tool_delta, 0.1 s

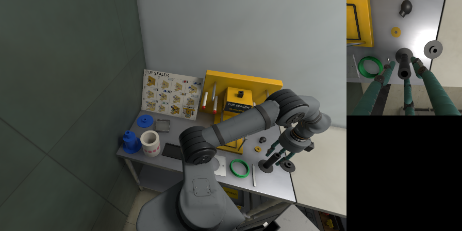R 533 747 370, 0 100 0, 86 0 51, 52. Base. Head -31 48. Camera 861, 0 75 66, 100 0 0

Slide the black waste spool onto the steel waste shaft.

R500500500500500500460 B500500500
